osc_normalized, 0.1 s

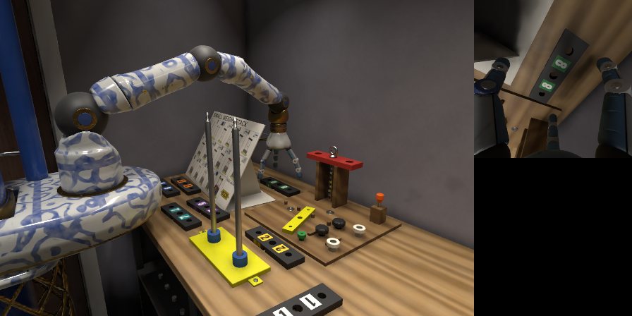R 677 41 68, 1 0 -100, 100 -2 1, 142, tips 0 -81 147, 70 41 147, -70 41 147. Base. Camera -6 -786 431, 50 82 -28, 85 -53 -3

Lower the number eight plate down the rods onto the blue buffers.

[0.000, 0.000, 0.000, 0.000, 0.000, 0.000, -1.00, 0.000, 0.062, 0.016, 0.009, 0.003, -0.003, -0.009, 0.006, -0.009, 0.000, 0.000, 0.000]
